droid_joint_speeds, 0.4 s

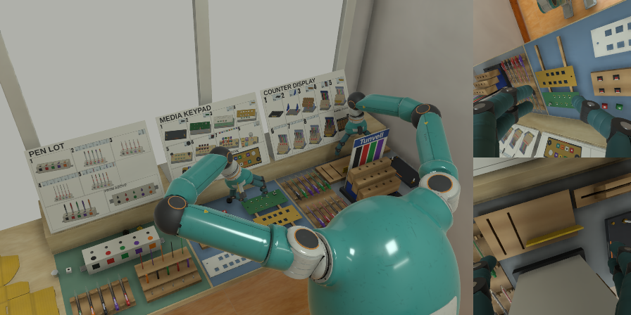R joints 104 64 -105 62 -72 78 -61, 576 -411 130, -6 -13 -99, -23 -96 14, 126, tips 0 -81 142, 12 80 143, -12 80 144. L joints 109 85 -91 117 125 -56 -65, 421 160 235, 1 -50 -86, 34 82 -47, 50, tips 0 34 145, 12 -33 147, -12 -32 146. Torso joints 461. Base. Camera -508 685 1259, 70 -35 -63, -44 -90 0

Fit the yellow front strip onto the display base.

[-0.27, 0.09, 0.12, -0.06, 0.14, -0.17, -0.55, 0.00, 0.000, 0.000, 0.000, 0.000, 0.000, 0.000, 0.000, 0.000, 0.000, 0.00, 0.00, 0.00, 0.00, 0.00, 0.00, 0.00, 0.61, 0.000, 0.000, 0.000, 0.000, 0.000, 0.000, 0.000, 0.000, 0.000, 0.000, 0.000, 0.000, 0.000]
